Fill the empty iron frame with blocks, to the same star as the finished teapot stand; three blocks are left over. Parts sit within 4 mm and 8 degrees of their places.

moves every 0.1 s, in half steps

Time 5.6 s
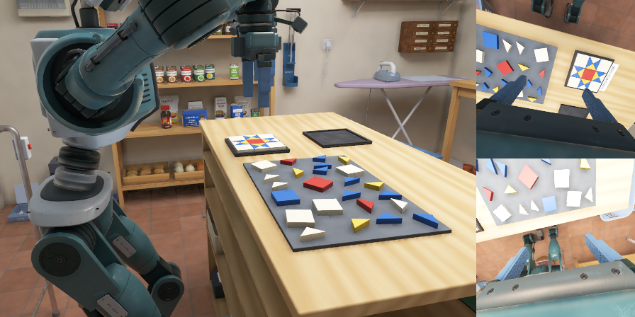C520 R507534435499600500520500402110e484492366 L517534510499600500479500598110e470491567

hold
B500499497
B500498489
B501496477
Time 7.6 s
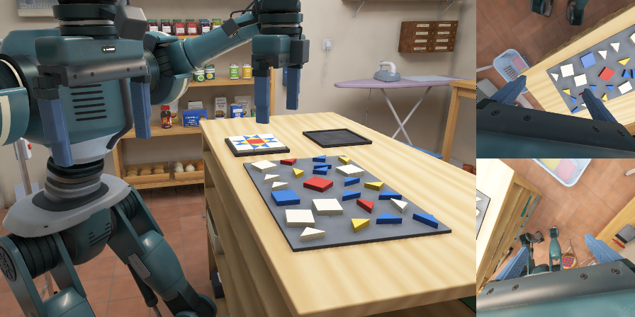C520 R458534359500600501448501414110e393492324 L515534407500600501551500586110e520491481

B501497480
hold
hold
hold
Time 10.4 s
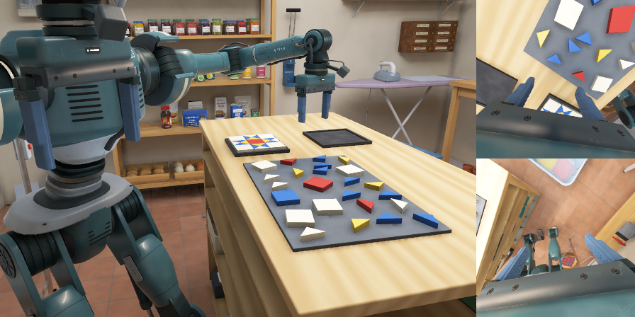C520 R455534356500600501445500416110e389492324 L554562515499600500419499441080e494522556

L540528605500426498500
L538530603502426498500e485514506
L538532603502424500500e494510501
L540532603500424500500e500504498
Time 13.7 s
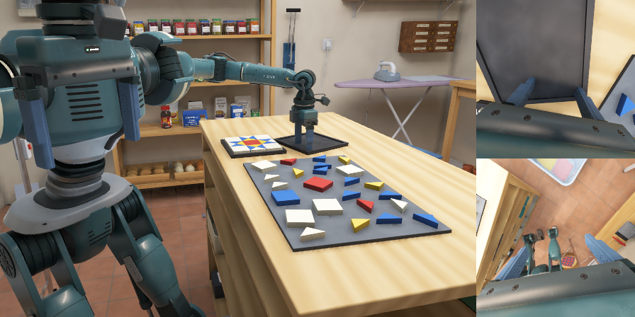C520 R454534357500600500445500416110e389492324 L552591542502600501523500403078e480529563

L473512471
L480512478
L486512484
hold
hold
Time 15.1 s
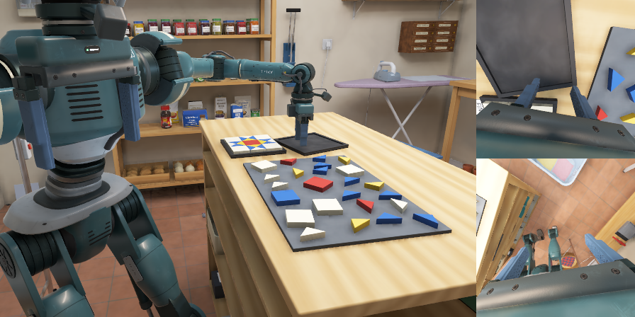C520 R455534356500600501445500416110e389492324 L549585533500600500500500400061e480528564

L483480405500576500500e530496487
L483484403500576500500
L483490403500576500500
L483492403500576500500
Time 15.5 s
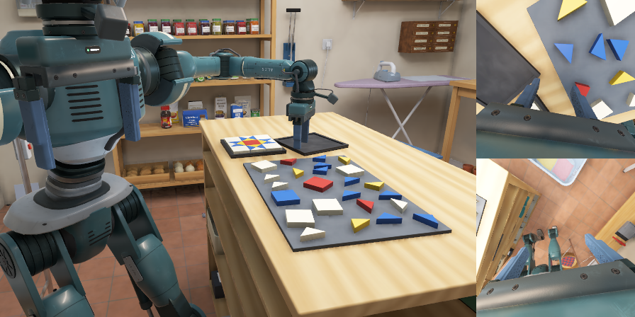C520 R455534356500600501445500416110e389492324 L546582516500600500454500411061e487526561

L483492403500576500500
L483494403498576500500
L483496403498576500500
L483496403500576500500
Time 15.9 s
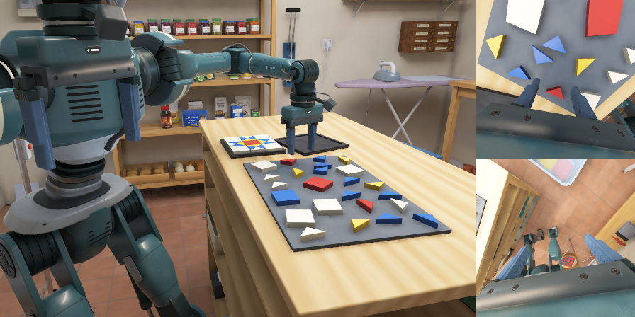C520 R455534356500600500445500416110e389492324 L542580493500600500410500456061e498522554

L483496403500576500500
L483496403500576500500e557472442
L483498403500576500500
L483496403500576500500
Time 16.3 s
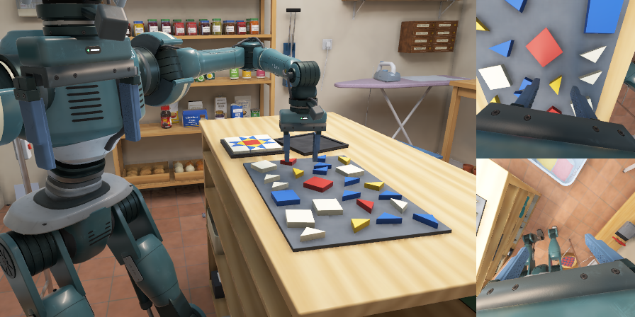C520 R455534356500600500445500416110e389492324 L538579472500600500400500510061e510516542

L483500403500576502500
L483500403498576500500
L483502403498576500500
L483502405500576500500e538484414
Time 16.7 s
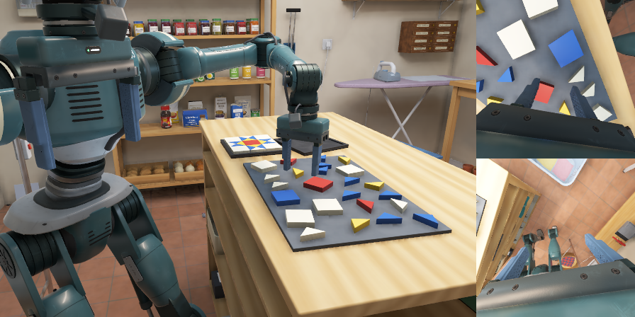C520 R455534356500600500445500416110e389492324 L535579455500600500417500556061e521513525

L483504403500576500500e533484409
L483504403500576500500
L483508403500576500500
L485508408498574500500
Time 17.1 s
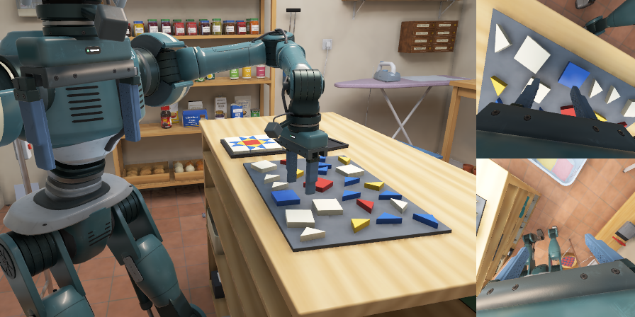C520 R455534356500600501445500416110e389492324 L531581432500600501465499594061e527512505

L485512420498564500500
L489514436498550500500
L495514459500532500500
L498512480500516500500
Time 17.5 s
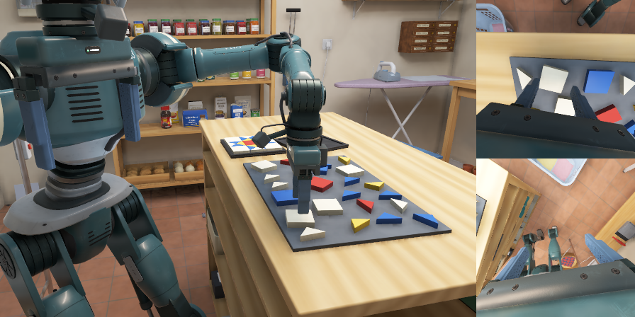C520 R455534356500600501445500416110e389492324 L529583419500600500501500600061e528514492

L499506494
hold
hold
hold
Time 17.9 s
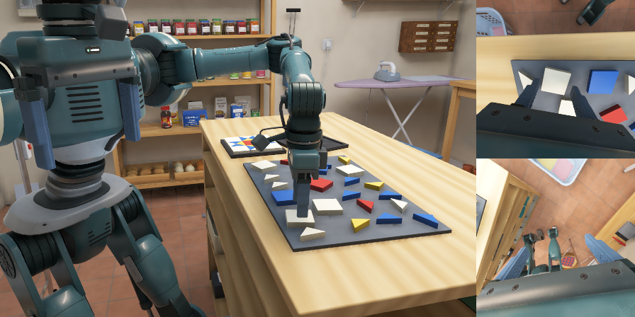C520 R455534356500600501445500416110e389492324 L528584417500600500505500600061e528514491

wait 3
L500512500
L500522498
L500528498
L500524500
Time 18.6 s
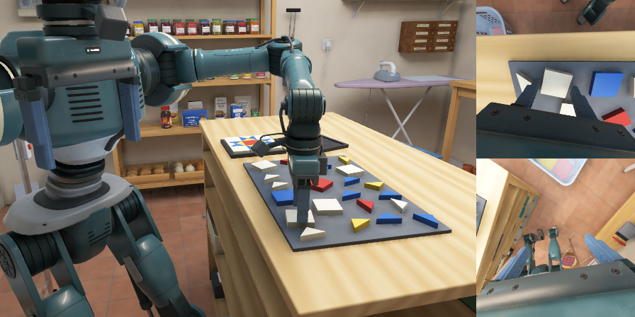C520 R455534356500600501445500416110e389492324 L529588417500600500505500600061e529516490

L500514500
hold
hold
L500500500500502500484
hold
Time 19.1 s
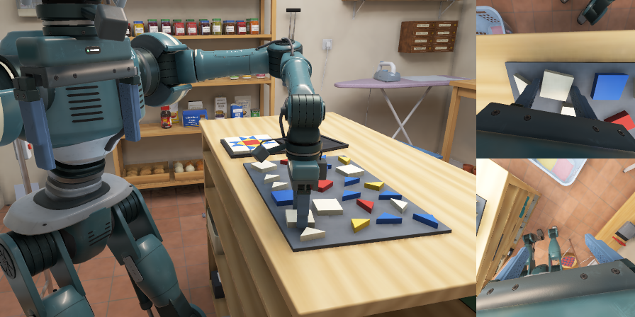C520 R455534356500600501445500416110e389492324 L529590417500600500505500600061e529517490

hold
hold
hold
hold
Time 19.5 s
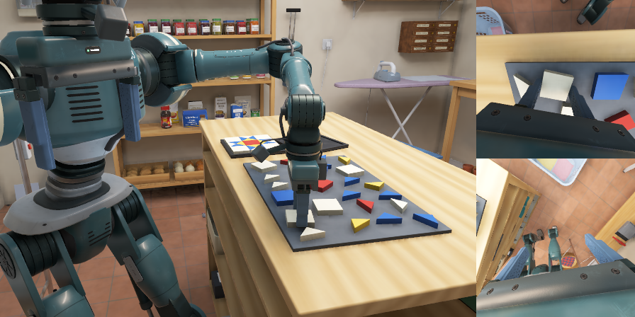C520 R455534356500600501445500416110e389492324 L529590417500600500505500600054e529517490

hold
hold
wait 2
L500488500
L500476504500498500500
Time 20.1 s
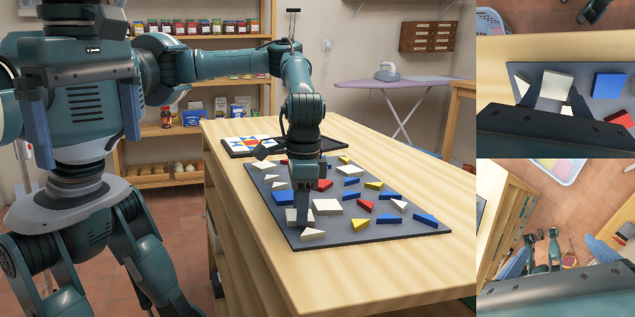C520 R455534356500600501445500416110e389492324 L529588417500600500505500600052e529516490

L505466525500488500500
L512466552500476500500e496474552
L520470585500462500500
L524478608500452500500
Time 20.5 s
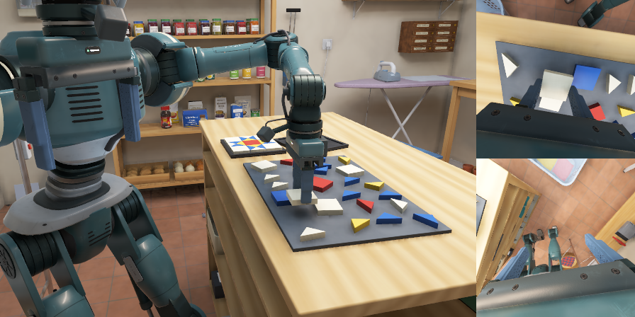C520 R455534356500600501445500416110e389492324 L532581430500600500485500599052e528512501

L526486620500448500500
L528490624500446500500
L528492624502446500500
L528496622502446500500
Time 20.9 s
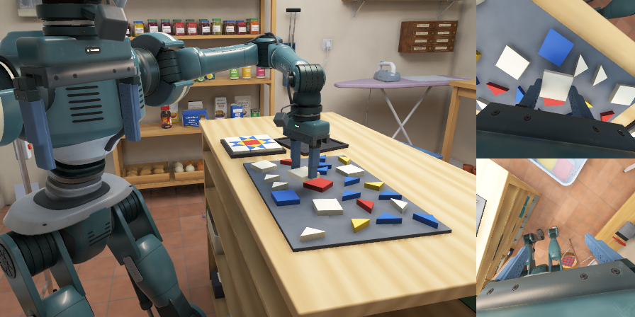C520 R455534356500600501445500416110e389492324 L537579456500600500448500585052e521514526

L528498622500444500500
L528500622500446500500e437514589
L528500624502446500500
L528500622502446500500
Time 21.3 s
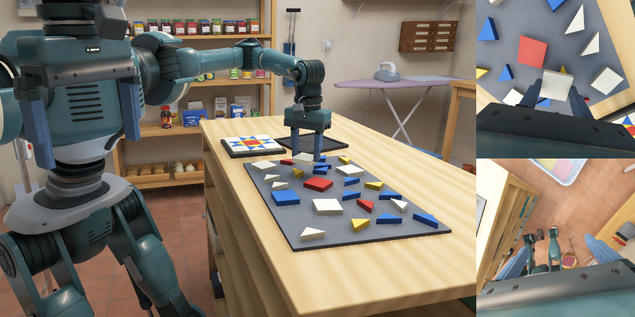C520 R455534356500600501445500416110e389492324 L543579482500600500419500558052e507518545

L528504624500446500500
L528504622500446500500
L528506624502444500500
L530506622502446500500
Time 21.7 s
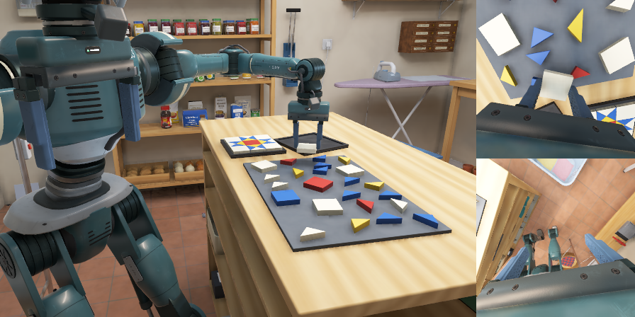C520 R455534356500600501445500416110e389492324 L549580508500600500402500521052e494523557

L530510622500446500500
L528512620500448500500
L524514604502454500500e475514511
L519514581502464500500
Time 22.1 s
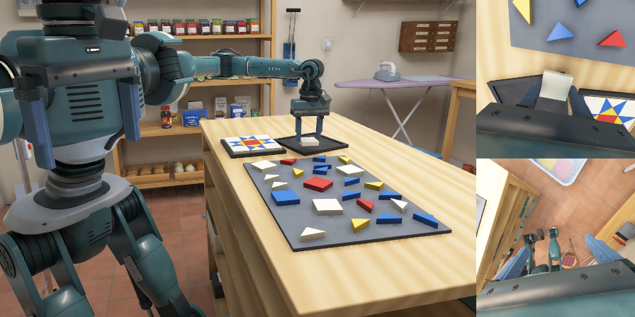C520 R455534357500600501445500416110e389492324 L554582529500600500401500489052e486526561

L512512548500478498500
L505510523500490498500
L501504506
hold
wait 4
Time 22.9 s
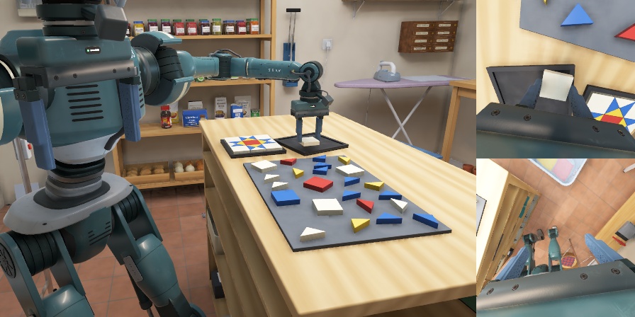C520 R455534356500600501445500416110e389492324 L555584536500600500402500479052e484527562

hold
L498502502500486500500
L498506504502472502500
L495506505502464502500
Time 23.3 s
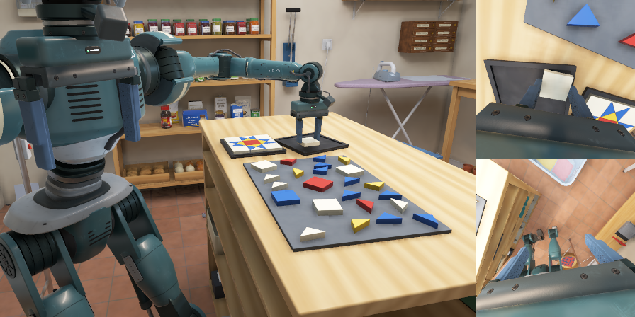C520 R455534356500600501445500416110e389492324 L555585536500600500405500470052e484527562

L496508504500466500500
L498516502500480500500
L500524502
L500520500
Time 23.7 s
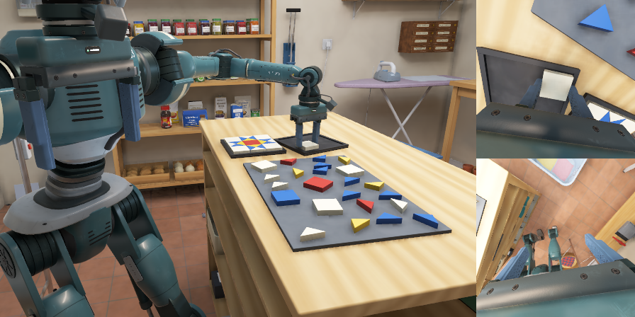C520 R455534356500600501445500416110e389492324 L555589537499600501411500455052e484526562

hold
L498502496
L499502494
hold
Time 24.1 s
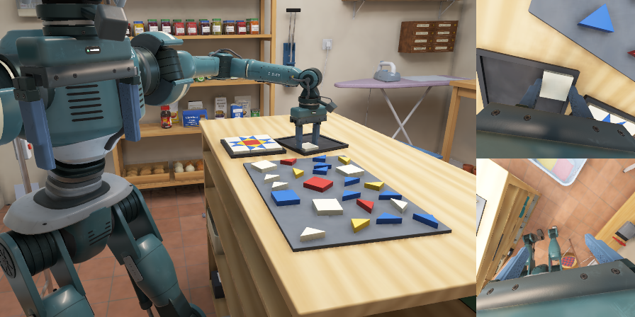C520 R455534356500600501445500416110e389492324 L554590536499600501411500455052e484526562

hold
hold
L500500500500500500510
L500500500500500500506
L500496500
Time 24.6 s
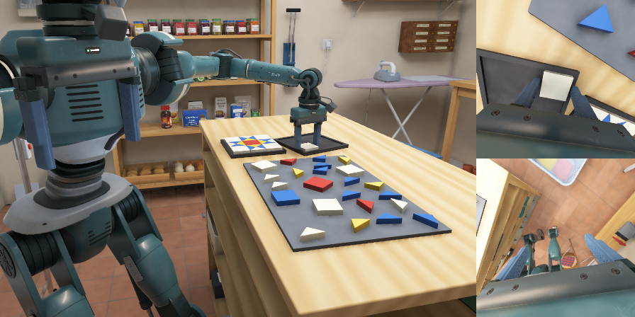C520 R455534356500600501445500416110e389492324 L554590536499600501411500455058e485526562

L500482500
L498468498500500500476
L492462485500508500500
L482462468500520500500
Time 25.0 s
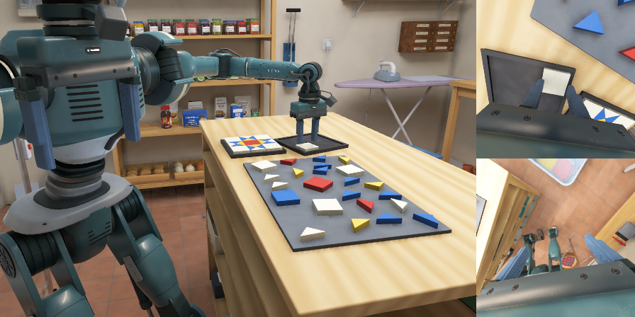C520 R455534356500600501445500416110e389492324 L554585535499600501410500456045e484526562

L465466439500540500500e492508503
L452470414500556500500e496510502
L443478401500564500500
L442486396500568502500
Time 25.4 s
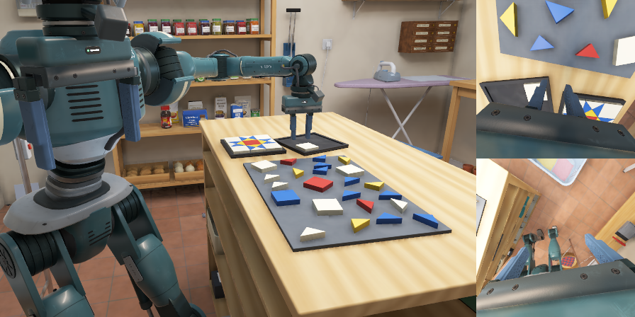C520 R455534356500600501445500416110e389492324 L545578519500600501400501492034e483527562

L440494396498568502500
L440498396498568502500
L440502396500568502500
L442504394500568500500
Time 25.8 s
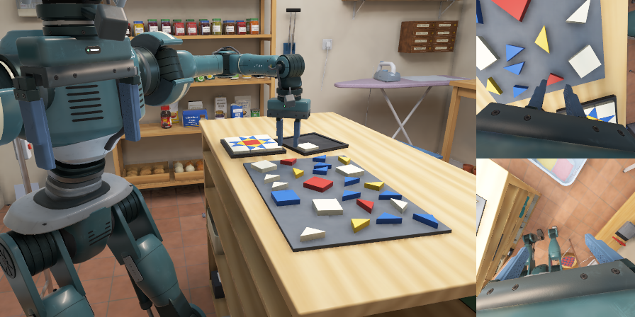C520 R455534357500600500445500416110e389492324 L532577497500600501408500540034e490524559

L442508396498568500500
L442514398498566502500
L450518414498556502500
L462520433500542502500e550482454
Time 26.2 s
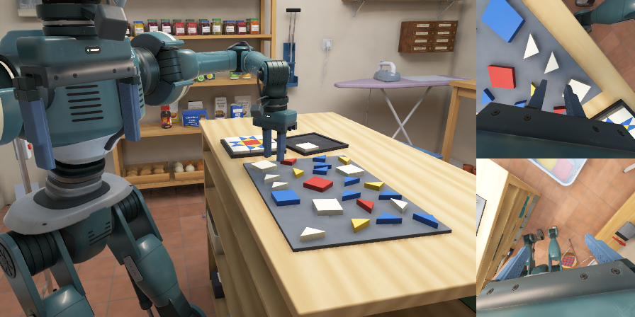C520 R455534356500600500445500416110e389492324 L521580477500600500436500577034e503520550

L478518461500524500500e532486470
L492514483498510500500
hold
hold
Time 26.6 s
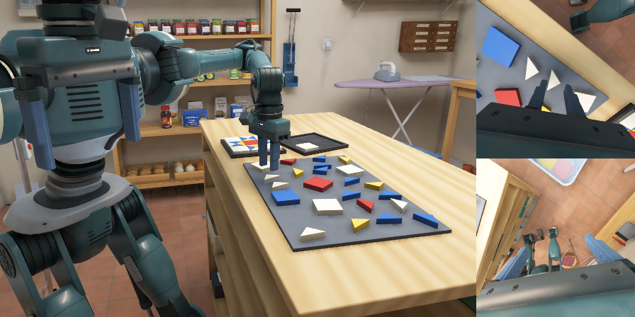C520 R455534356500600500445500416110e389492324 L518583471500600500445500584034e507519546

L500500500500500500500
hold
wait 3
L502518500
L504534500502500500500
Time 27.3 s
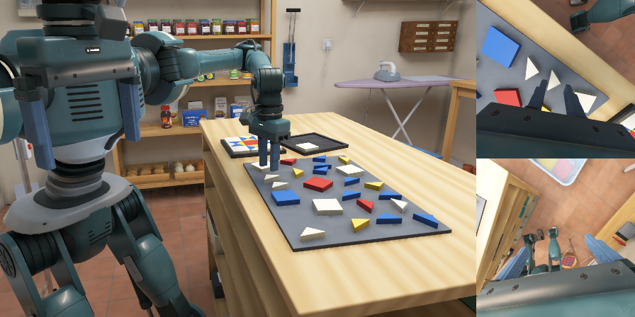C520 R455534356500600501445500416110e389492324 L518584471500600500445500584034e507519546

L504534500
L502526500
L500514500
hold
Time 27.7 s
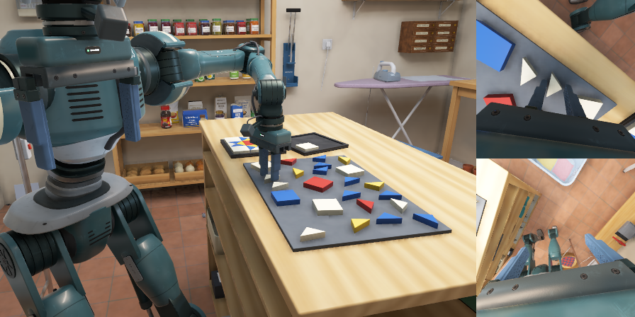C520 R455534356500600501445500416110e389492324 L518590472500600501445499584034e508520544

L500500500
L500500500500502500484
hold
hold
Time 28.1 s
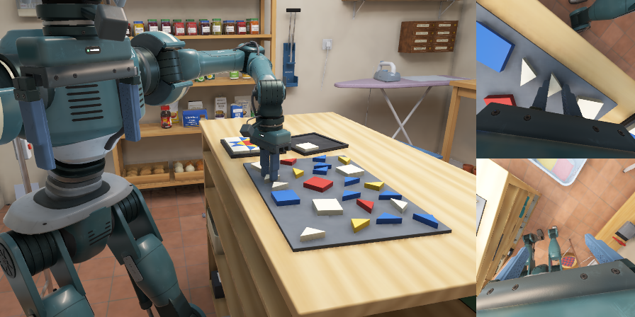C520 R455534356500600501445500416110e389492324 L518590472500600501446499584025e508520544

hold
hold
L500500500500500500493
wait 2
L500488500
L504476504
L516464520
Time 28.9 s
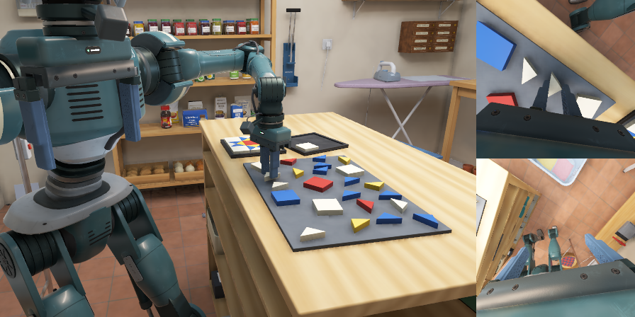C520 R455534356500600501445500416110e389492324 L518587472500600501446499584025e508520545

L531462542
L552468569500502500500
L568476593500504500500
L574484603500504500500
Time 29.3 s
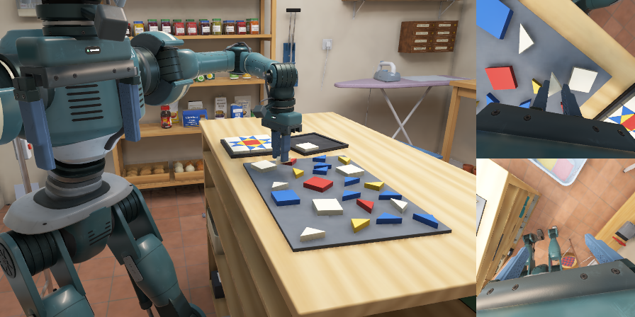C520 R455534356500600501445500416110e389492324 L528580485500600500447500585025e498522554

L576492606500504500500
L578498606502506500500e463514522
L578500606502506498500e474514513
L578504606502504498500e487510507
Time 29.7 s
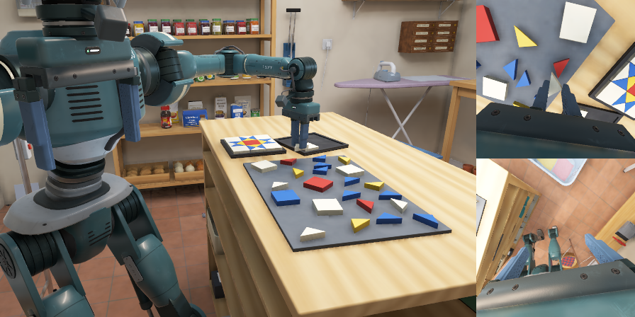C520 R455534356500600501445500416110e389492324 L544579507500600500451500587025e490525559

L578506606502504498500
L578510606502504500500
L576514604500504500500
L566516588500504498500
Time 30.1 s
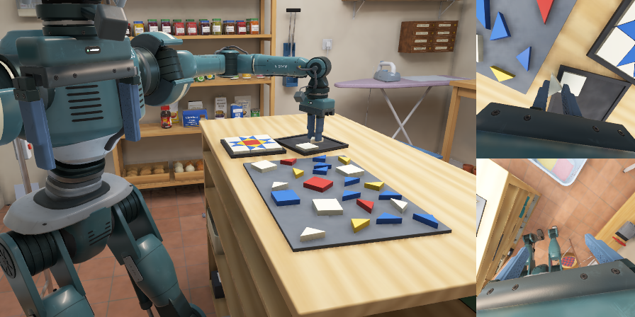C520 R455534356500600501445500416110e389492324 L560581529499600499453500588025e491524558

L552518569502504496500
L533516542
L518512520
L507506505
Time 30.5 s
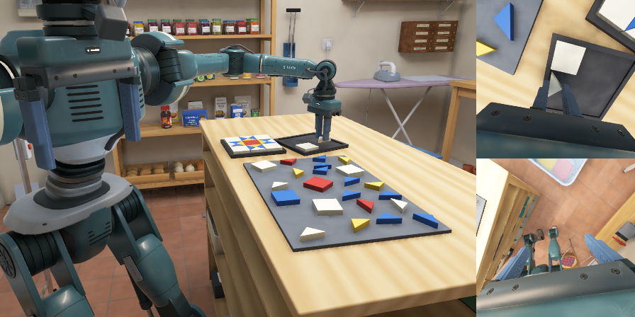C520 R455534356500600501445500416110e389492324 L568584539500600500454500589025e494523557

hold
hold
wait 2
L500506498500500502500
L500514498
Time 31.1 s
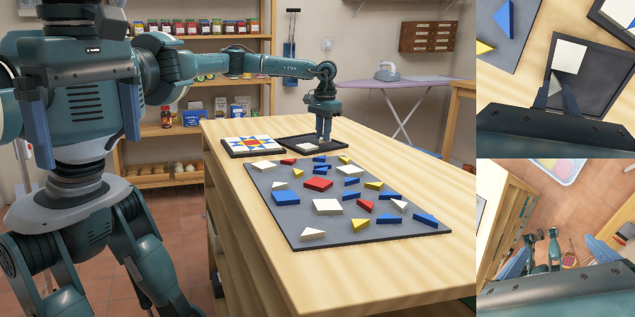C520 R455534356500600501445500416110e389492324 L568585539500600500454500589025e495523556

L500522498
L500526500
L500518500
L500508500
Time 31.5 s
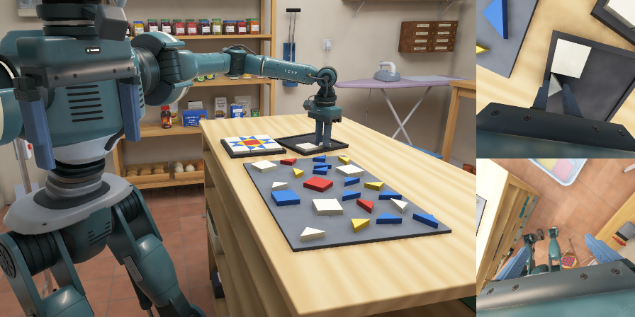C520 R455534356500600501445500416110e389492324 L568589539500600500454500589025e495523556

L500502496
L503502494
hold
hold
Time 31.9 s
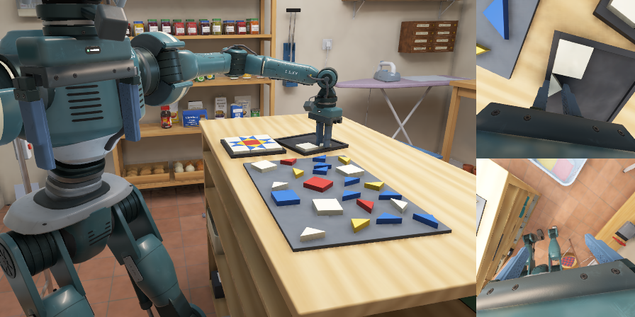C520 R455534356500600501445500416110e389492324 L568590539500600500455500589025e496523555

hold
L500500500500500500510
L500500500500500500506
hold
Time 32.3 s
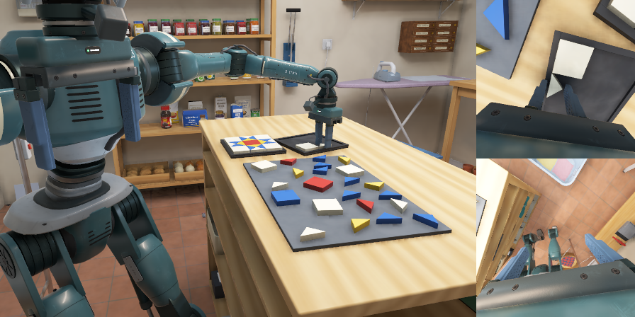C520 R455534356500600501445500416110e389492324 L568590538500600500455500589034e496523555

L500500500
L500490500
L500474500
L499464494500500500503
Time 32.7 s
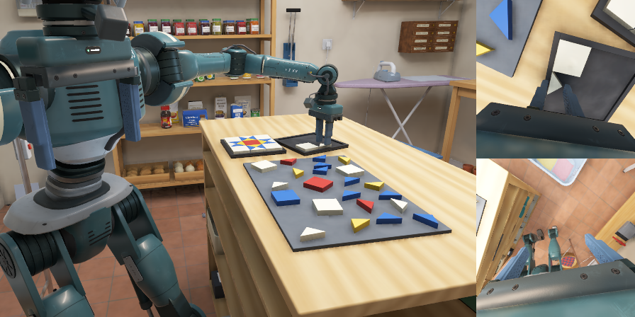C520 R455534356500600501445500416110e389492324 L568587538500600500455500589031e495523556

L494460479
L490462452
L483466419500502500500
L478474399
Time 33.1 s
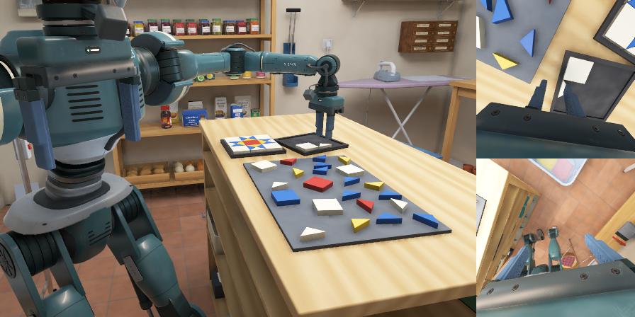C520 R455534356500600501445500416110e389492324 L565579526500600500455500590034e496522556

L475482390
L475492388
L475498388498502500500
Re500500500 L475504388e536482470
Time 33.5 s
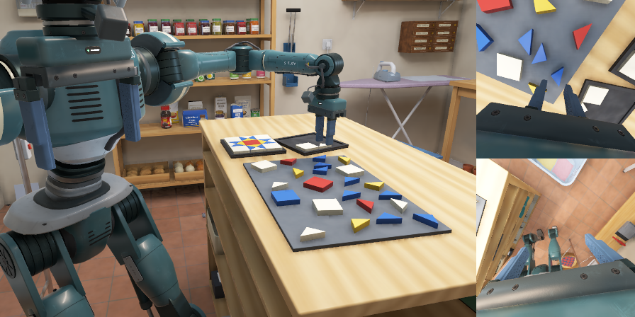C520 R455534356500600501445500416110e389492324 L561577506500600501456499590034e501521551

L475508388
L479512401
L481522419
L486522446498502500500
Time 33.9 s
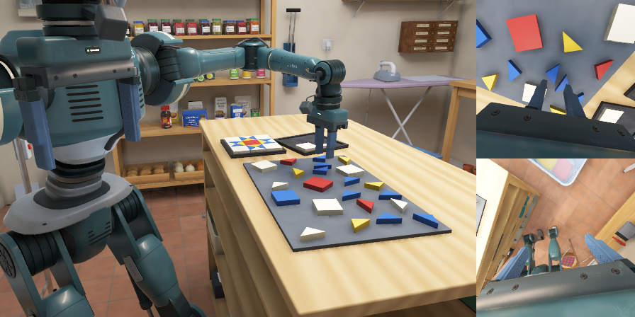C520 R455534356500600501445500416110e389492324 L556580484500600500456500590034e509517543

L493518473
L497510492
L500504498
hold
hold
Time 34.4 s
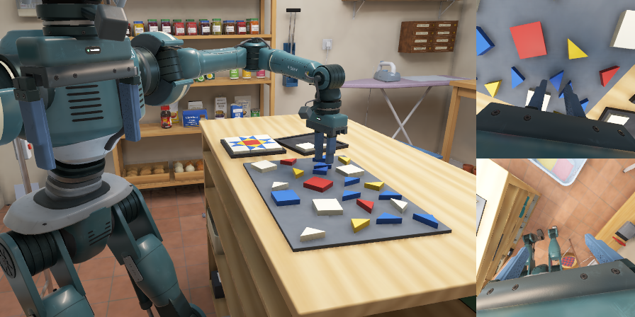C520 R455534356500600501445500416110e389492324 L555582481500600500457500590034e511517542

hold
hold
L500518500502498500500
L500534498
L502534498
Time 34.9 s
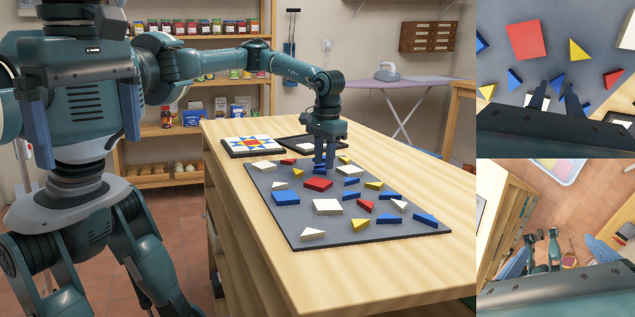C520 R455534356500600501445500416110e389492324 L555587481500600501456499590034e511518541

L502522500
L500510500
L500504500
hold
hold
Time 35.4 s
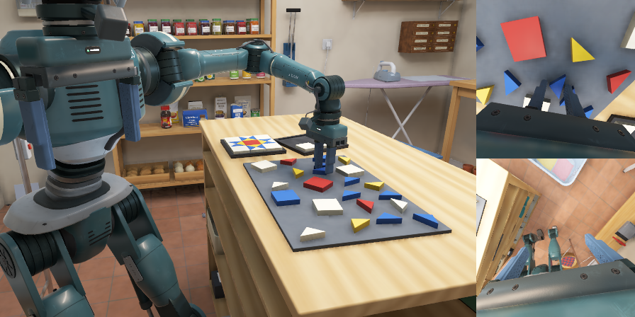C520 R455534356500600501445500416110e389492324 L555589481500600501456499590034e512519540

L500500500500498500484
hold
hold
hold
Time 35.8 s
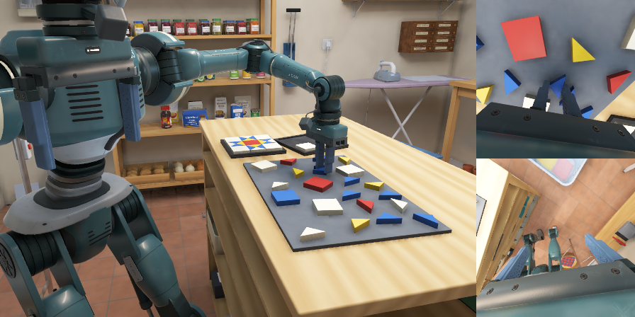C520 R455534356500600501445500416110e389492324 L555589481500600501455499589025e512519540

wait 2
L500488500500500500504
L500476504500498500500
L502464518500488500500
L506460537500472500500
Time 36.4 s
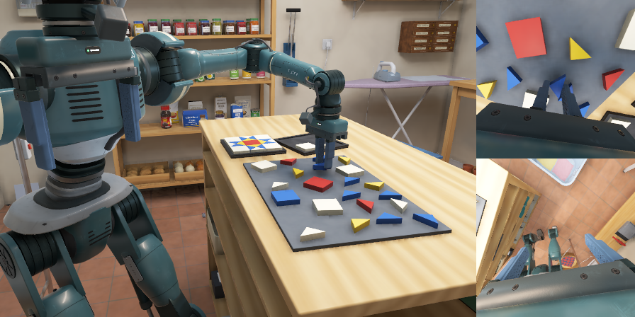C520 R455534356500600501445500416110e389492324 L556585483500600501452500588025e510518542

L509466563500452500500
L510476582500438500500
L511488592500432500500
L513492592500430500500
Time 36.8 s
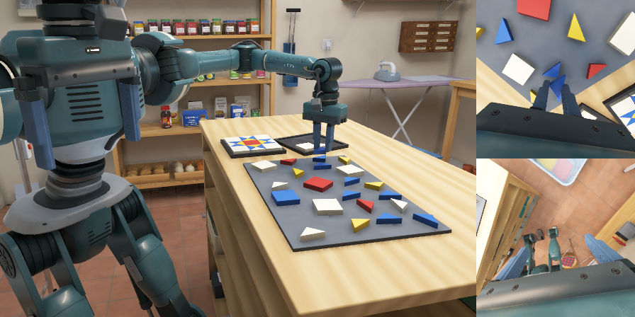C520 R455534356500600501445500416110e389492324 L557579496500600500425500567025e503520550

L513498592500430500500
L514500590500430500500
L512504590500430500500
L512506590502430500500
